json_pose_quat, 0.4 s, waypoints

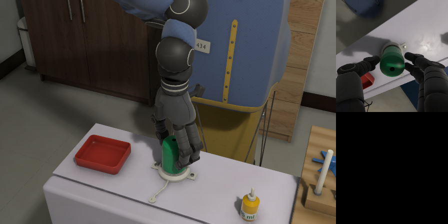R 688 43 994, 0 0 -100, 56 83 0, 63, tips 0 -43 177, 15 42 178, -15 43 179. Camera 1391 300 1671, -75 -29 -60, -36 93 0
{"arm": {"position": [0.688, 0.043, 0.994], "rotation": [0.001, 0.295, 0.955, -0.002], "gripper": 0.063, "thumb": [0.000, -0.043, 0.177], "index": [0.015, 0.042, 0.178], "middle": [-0.015, 0.043, 0.179]}}

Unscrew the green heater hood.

{"arm": {"position": [0.686, 0.044, 0.994], "rotation": [-0.001, 0.448, 0.894, -0.002], "index": [0.015, 0.042, 0.179]}}
